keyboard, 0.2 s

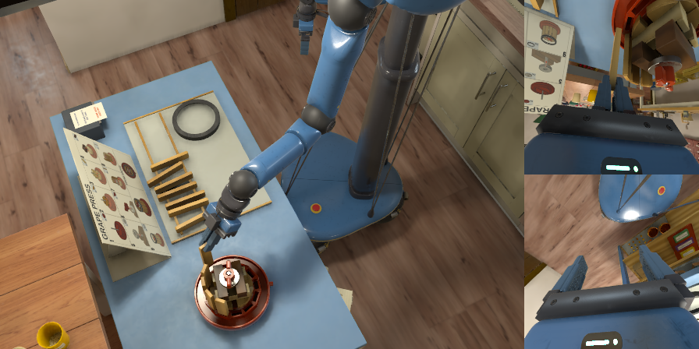R 131 1446 1422, 0 100 0, -7 0 -100, 94. L -178 1376 588, -48 76 -43, 63 -3 -77, 10. Base. Camera 2355, -2 86 51, 100 2 0

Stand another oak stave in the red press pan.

L> d4 s2 i1 q2 j1 x10
